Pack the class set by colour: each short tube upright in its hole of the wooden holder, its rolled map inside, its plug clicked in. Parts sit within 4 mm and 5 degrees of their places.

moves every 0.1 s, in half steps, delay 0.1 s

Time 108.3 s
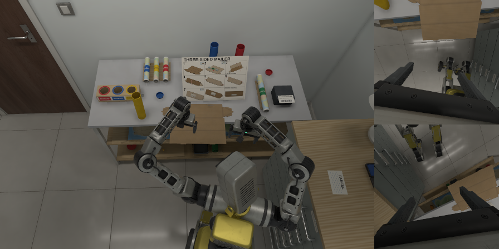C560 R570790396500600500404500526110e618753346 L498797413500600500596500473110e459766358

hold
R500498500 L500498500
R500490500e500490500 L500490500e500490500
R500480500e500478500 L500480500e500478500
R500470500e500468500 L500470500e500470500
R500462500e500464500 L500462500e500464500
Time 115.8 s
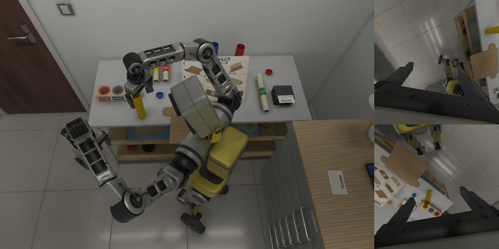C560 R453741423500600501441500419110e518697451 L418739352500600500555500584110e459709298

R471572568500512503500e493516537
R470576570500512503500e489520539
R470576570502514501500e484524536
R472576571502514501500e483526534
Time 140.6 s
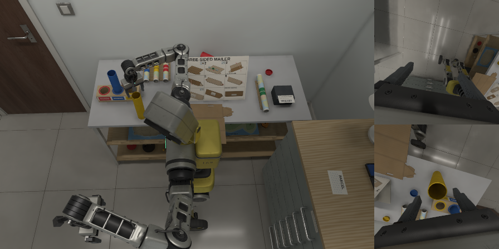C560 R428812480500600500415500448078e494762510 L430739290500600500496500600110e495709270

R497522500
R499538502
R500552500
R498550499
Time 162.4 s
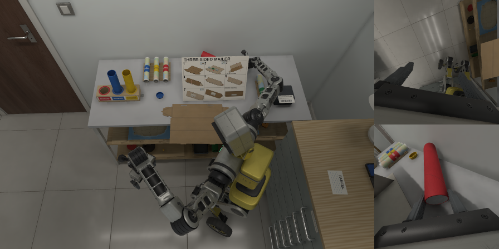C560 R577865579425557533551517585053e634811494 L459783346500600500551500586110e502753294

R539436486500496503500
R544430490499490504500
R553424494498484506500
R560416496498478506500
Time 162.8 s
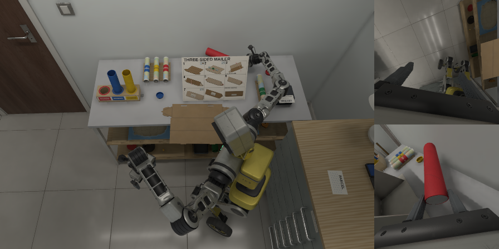C560 R587849577422556527544519588053e638810491 L459783346500600500551500586110e502753294

R554410497498478506500
R538404498498480506500
R508398496499484504500
R478396497499490504500
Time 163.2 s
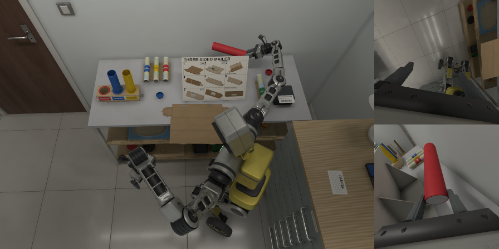C560 R596828576417553514530522593053e630805497 L459783346500600500551500586110e502753294

R460400498500494503500
R448404497
R444406497500498503500
R442406495
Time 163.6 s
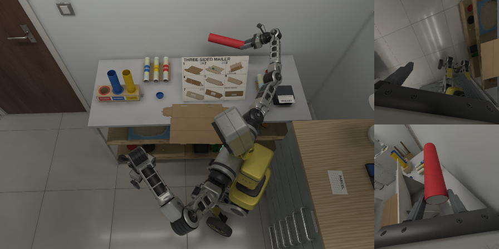C560 R586807575416553512527522594053e624801501 L459783346500600500551500586110e502753294

R441408490500496503500
R441412480499492504500
R443430452498482506500
R447452426497474508500
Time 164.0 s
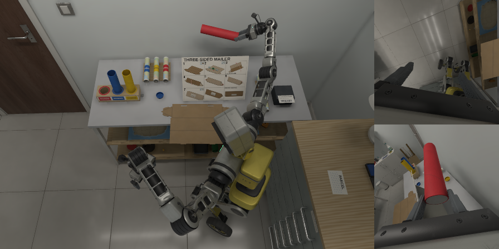C560 R572788569414551505519523595053e617795503 L459783346500600500551500586110e502753294

R459478409496468509500
R466498400495464511500
R472510394495464511500
R478514393495464511500e549528476
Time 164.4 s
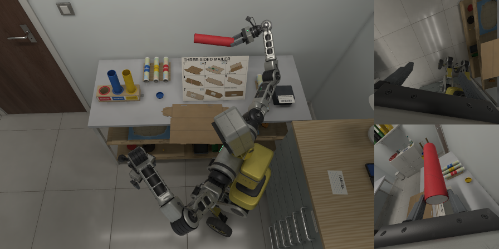C560 R564786548412545482494527596053e626801499 L459783346500600500551500586110e502753294

R479516394495464511500e538528478 Le499504502
R478518396493462510500
R479516394495462511500
R481518396496464509500
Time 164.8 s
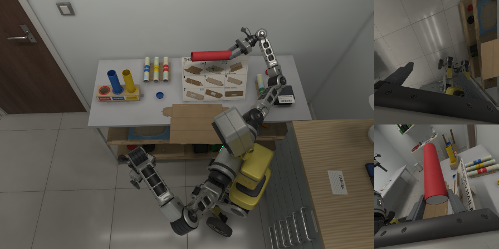C560 R560790525418538456465528589053e634807494 L459783346500600500551500586110e502753295

R478518396495464511500
R471520396493464510500
R462522399494468508500
R454522403496472509500e498510499
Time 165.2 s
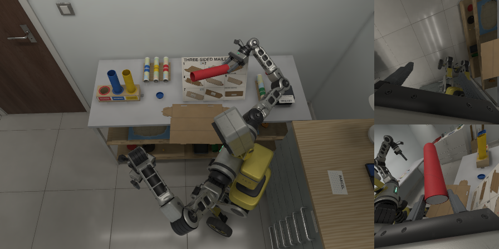C560 R553794502431531435442528576053e638808492 L459783346500600500551500586110e502753295

R446524410497476508500
R439526417495478507500
R429528425497482505500
R421530431497488505500
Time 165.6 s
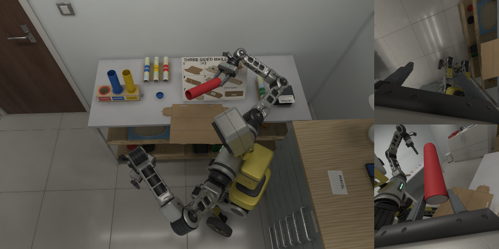C560 R540800483441527424429527565053e633807495 L459783346500600500551500586110e502753294

R419530435497490505500
R418530439498492503500
R415530440498492503500
R415530440498492503500
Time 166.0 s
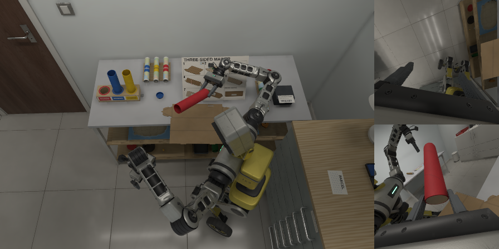C560 R522806469447525419423526558053e621803502 L459783346500600500551500586110e502753294

R415530440498492503500
R415530440498492503500e408482525
R414532441498492503500
R414530441499494502500
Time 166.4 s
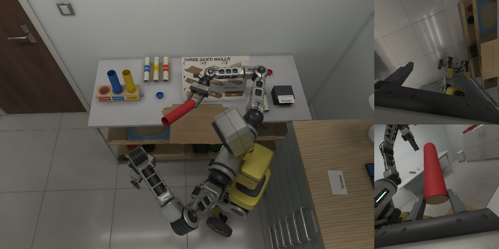C560 R503812455453523415418525552053e601800508 L459783346500600500551500586110e502753294

R416532442499494502500
R416530442498492503500
R421528446498494503500e403508492
R432526451498496503500e416504487
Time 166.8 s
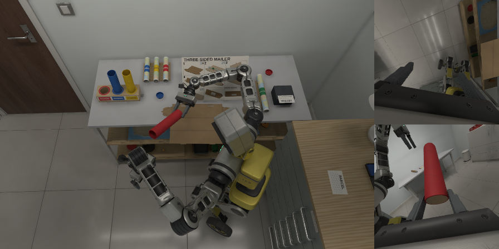C560 R485818442458522412415524547053e578801508 L459783346500600500551500586110e502753294

R450520467499496502500e436506486
R470512481e464512492
R486504492e483506496
hold
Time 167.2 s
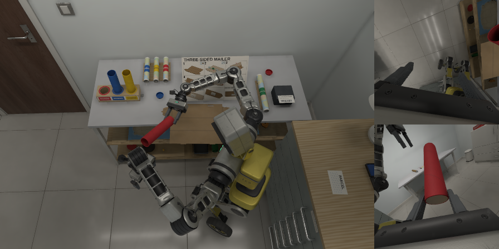C560 R478821437460521411414524545053e569802506 L459783346500600500551500586110e502753294

R500502500499500502500
hold
R500500500
B500500501
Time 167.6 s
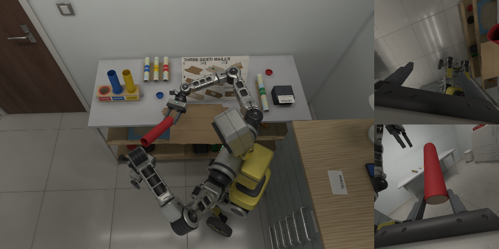C560 R478822437459521411414524545053e569802506 L459783346500600500551500586110e502753294

B500500506
B500500516
B500500527
R500498497 B500500538
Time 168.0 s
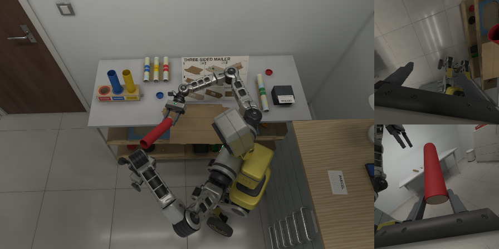C560 R475822432464521409412524541053e563802505 L460783341500600500546500589110e506753291

L501500498 B500500547
B500500556
B500500563
B500500569
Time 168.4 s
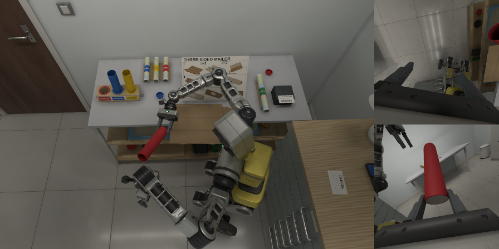C560 R468821415480521404406524525053e542802502 L469783322500600500531500595110e522753281

R498500499 L501500498 B500500573
B500500575
R501500498 B500500576
L500500500 B500500575
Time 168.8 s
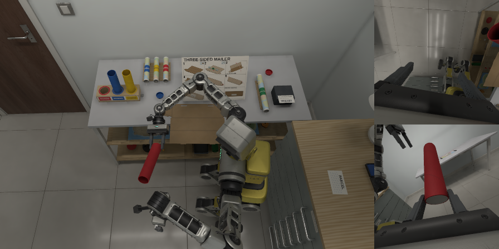C560 R462821389502521402403524503053e514802491 L485783300500600500508500600110e547753272

B500500573
B500500569
B500500563
B500500556
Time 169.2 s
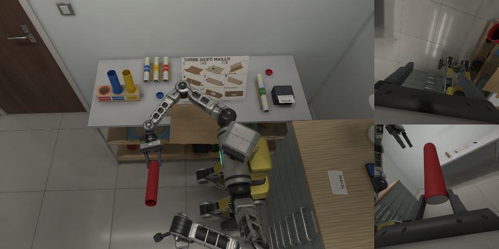C560 R463821365523521405405524482053e492802476 L504783282500600500487500599110e570753269

L499500502 B500500547
R499500502 B500500538
B500500528
B500500517
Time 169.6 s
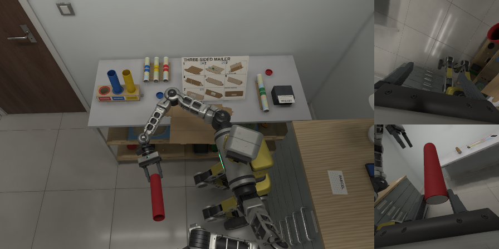C560 R466822352535521409407524470053e481802465 L516783275500600500474500597110e584753269

R499498504 L497500500
B505500498
B514500493
B523500489
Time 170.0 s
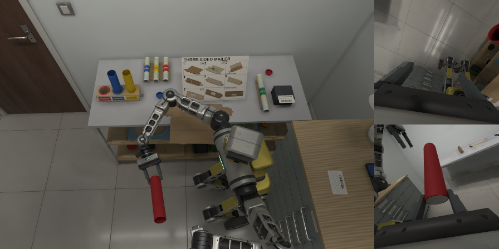C560 R463821352535521408407523470053e478802465 L514783274500600500474500597110e581753269

B532500486
B540499483
R498502499 B547499480
B552499477
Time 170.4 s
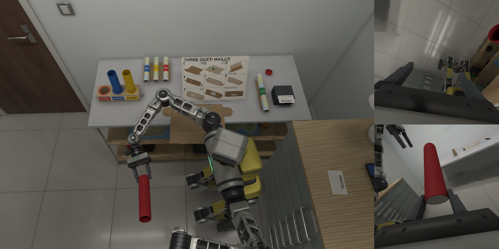C560 R445821353530521407406523475053e466802465 L492783273500600500479500598110e559753264

L499500502 B557499475
B562498473
R499500502 B566498471
B567498470
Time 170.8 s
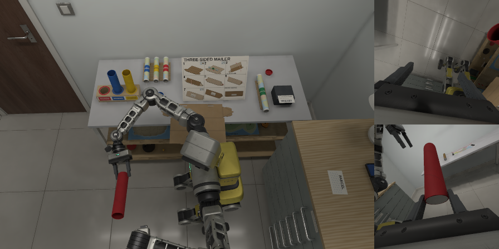C560 R417821358522521405404524483053e447802468 L456783274500600500488500599110e523753260

B567498470
B567498470
B566498471
B563498472
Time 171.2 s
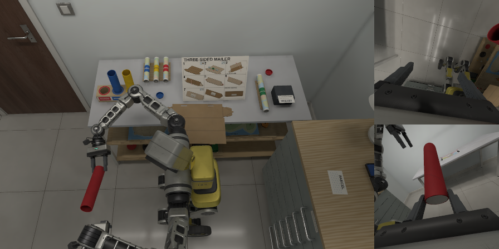C560 R386822366513521403403524492053e427802473 L418783279500600500497500600110e482753258

B559499474
B553499476
B547499479
B540499482
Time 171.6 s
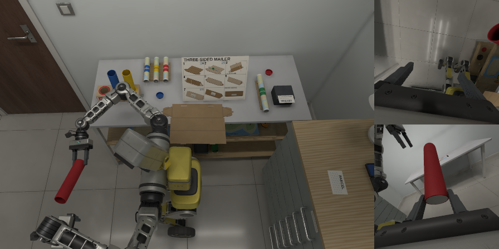C560 R362822374506521402403524499053e411802478 L387783285500600500504500600110e450753260

R501498498 B533500486
B525500489
B516500493
B507500497
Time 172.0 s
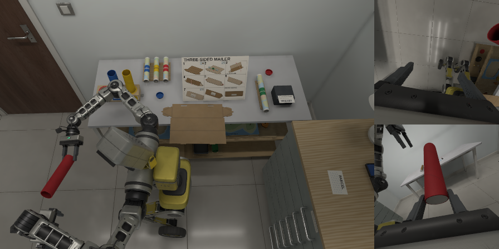C560 R350822379502521402403524503053e403802480 L372783289500600500508500600110e434753261

B501500497
B499500493
B500500486
L500500500 B501500479
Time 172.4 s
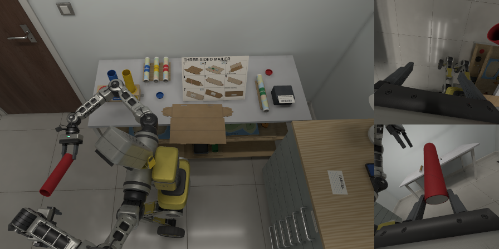C560 R351821381500521402403523505053e405802482 L371783291500600500510500599110e432753262

B501500473
L500500500 B501500468
B501500462
R500500503 B501500456
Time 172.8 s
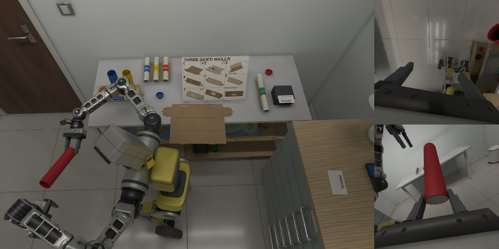C560 R352821392490521403404524515053e416802487 L363783300500600500520500598110e421753265

L499500502 B501500451
B501500446
B502500442
B502500438
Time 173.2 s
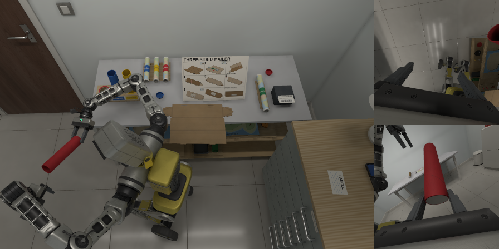C560 R357821410474521406408523530053e436802493 L352783318500600500536500593110e404753274

B502500433
B501500429
B501500427
B502500424
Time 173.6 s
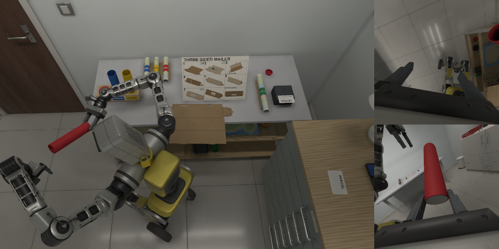C560 R367821432454521413416524550053e463802495 L343783343500600500555500583110e384753288

B502500422
L499500502 B502500420
B502499418
B502499417
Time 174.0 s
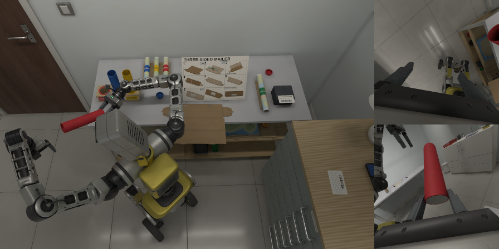C560 R385821453434521427431524569053e493802491 L339783373500600500574500567110e365753310

R502500501 L502500501 B502500418
B502500418
B502500418
B501500419
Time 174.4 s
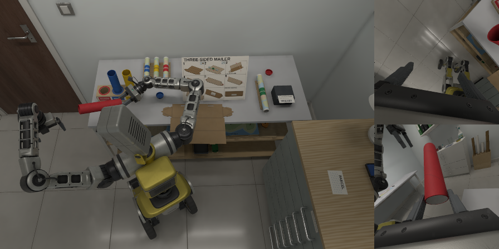C560 R408821470418521447451524584053e522802479 L344783404500600500589500546110e353753337

B501500421
B502500423
B502500425
B502500428
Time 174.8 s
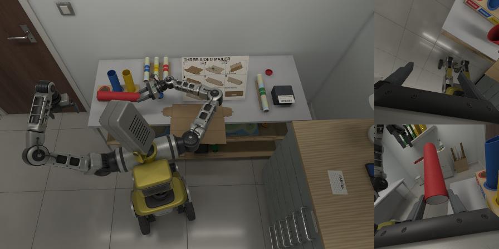C560 R433822480408521468473524593053e546802461 L355783431500600500597500523110e347753364

B502500432
B501500436
R497500500 B501500440
B501500444
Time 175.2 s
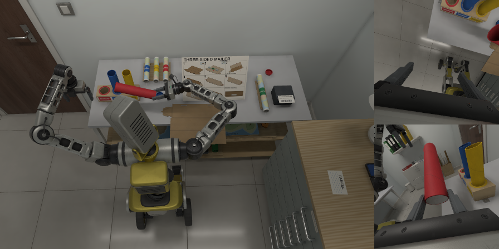C560 R456821483403521487492524597053e562802442 L369783451500600500600500503110e348753387

L498500499 B501500449
B501500454
B501500460
B501500465
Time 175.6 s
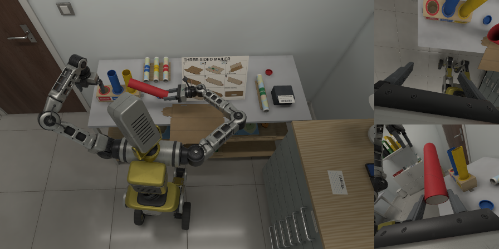C560 R472821483402521501506524597053e571802427 L381783464500600500599500489110e351753403

B501500471
B501500477
L498500499 B500500483
R497498500 B500500490
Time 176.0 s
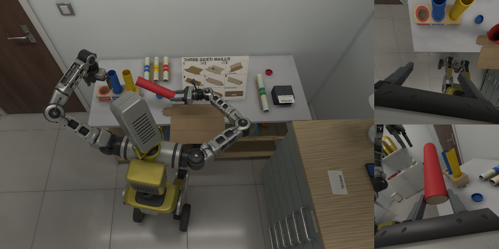C560 R480822482403521509514524596053e575802418 L388783470500600500598500481110e354753411

L498500499 B500500496
hold
hold
hold
hold
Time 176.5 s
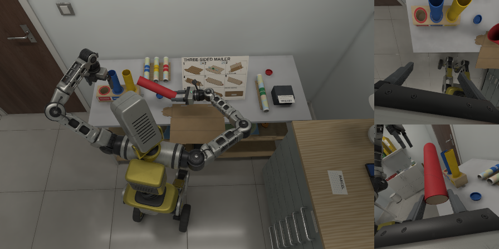C560 R480821482403521509514524596053e575802418 L389783470500600500598500480110e354753412

L502502501
L510508507500498493500
L529522518502492480500
L548534529504486466500
L565540536502478452500
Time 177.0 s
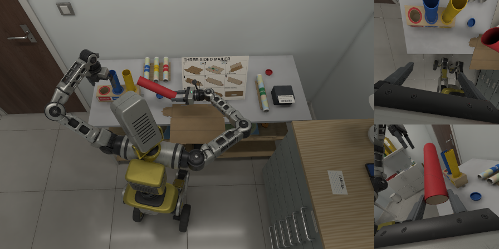C560 R480821482403521509514524596053e575802418 L395787474514599502598486486110e352756414

L579538541497472442500
L585530543495466435500e468556524
L580518542489460433500e465562522
L570504540482458433500e470558515
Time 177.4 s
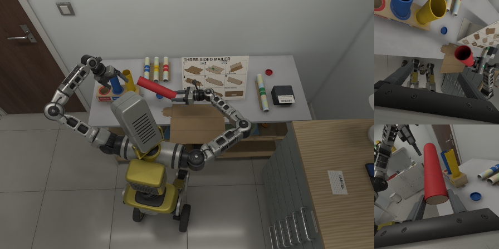C560 R480821482403521509514524596053e575802418 L412794483557582507581443512110e345767419

L555496537480460439500e474552509
L538492532482466450500e479546505
L524490525485474462500
L512494514492484477500
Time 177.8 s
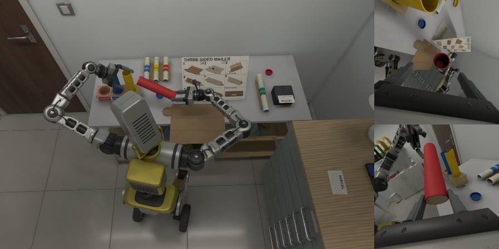C560 R480821482403521509514524596053e575802418 L422793490581557516548421539110e341776421

L504498505
hold
hold
L510506503500500500493
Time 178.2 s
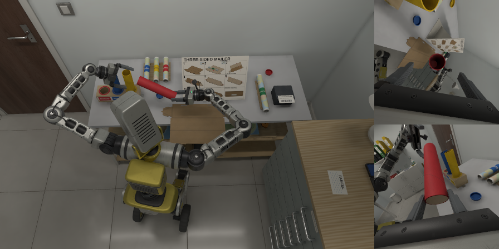C560 R480821482403521509514524596053e575802418 L422793491583554517544420541110e341778420

L521514505500500500475e505500513
L539524508e509504526
L551532512500502500493e513504534
L547530509e514504532
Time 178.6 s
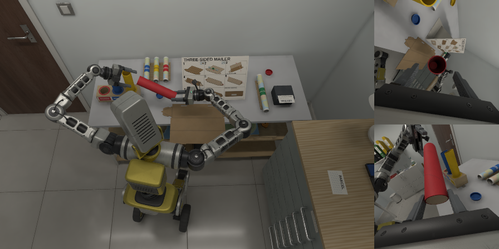C560 R480821482403521509514523596053e575802418 L430797493583554517544420540078e343778426

L539524508e511504525
L528518505e509504519
L519512504e505504513
L509506501
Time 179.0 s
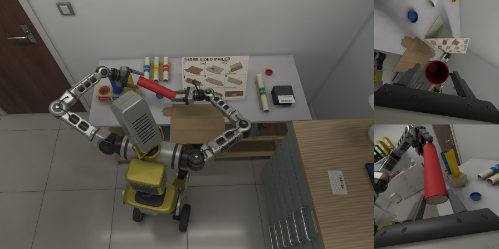C560 R480821482403521509514524596053e575802418 L437802494583554516544420540078e345779430

hold
hold
L500500500500500500471
hold
hold
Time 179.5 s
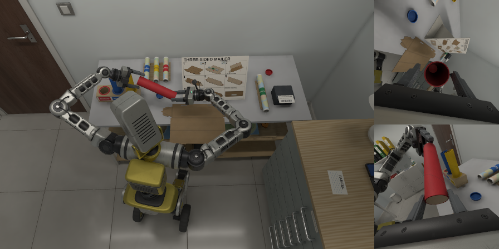C560 R480821482403521509514524596053e575802418 L437802494583554517544420540053e345779430

hold
hold
L500500500500500500495
hold
hold
R500500500500500500527
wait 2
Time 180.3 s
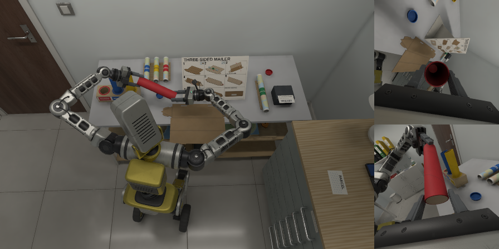C560 R480821482403521509514524596080e575802418 L437802494583554517544420540053e345779430

hold
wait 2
R513498499 L490492503
R530492496 L475482504500500500500
R553482488 L458464497503500507500
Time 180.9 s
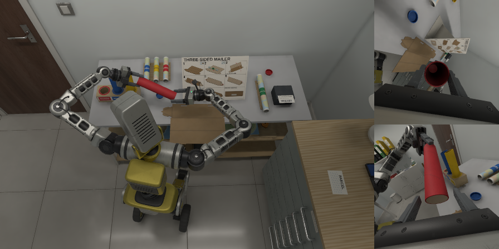C560 R482821481403521509514524596080e576802416 L436801495583554517544420540053e344779430

R569472476 L445448488508502516500
R561456453 L440438474513504524500
R544442431 L438434466515506530500
R529434418 L440432464516506533500
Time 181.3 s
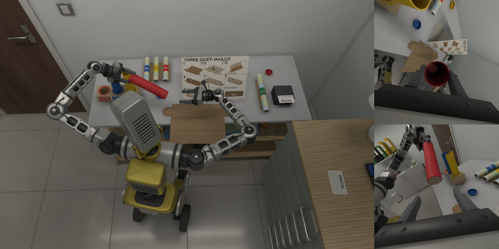C560 R495813474403521510514524596080e584799402 L423789491575564519556424533053e343776423

R520432416 L443434467516504533500
R516438423 L442434471516504533500
R514446432 L442432478517506534500
R510460451 L441432490517506534500
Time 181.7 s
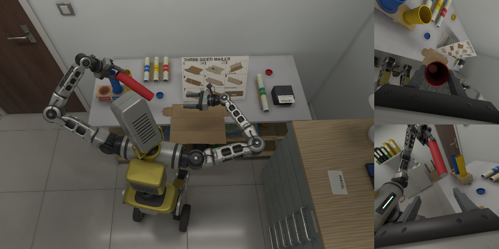C560 R500799456403521510515523596080e588797386 L410775484557578525575438522053e345768418

R505476469 L440432499516506533500
R502488487 L437432512516506533500
L437432524517504534500
L436432538517504534500
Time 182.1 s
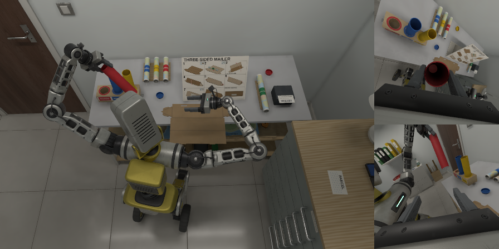C560 R501794450403521510514524596080e588797383 L396759484537587533589457512053e352757417

L436434552517506534500
L434448566517506534500
L432466572517506534500
L434504568517506532500
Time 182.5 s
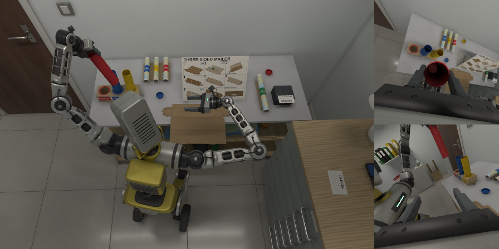C560 R501794450403521509514524596080e588797383 L382747496516589543598480504053e364749423

L439544565515504530500
L451576551513502524500
L468594534508502516500
L479602522505502511500
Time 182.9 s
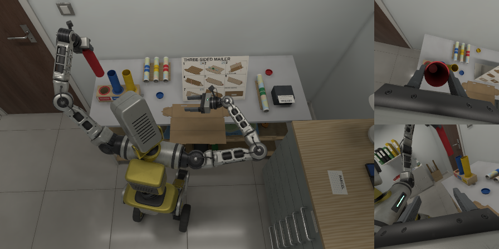C560 R501794450403521509514524596080e588797383 L370758508500585552600500501053e356756423

L487606515503502507500
L491606509502502504500
L494606505
L498598503e465558497
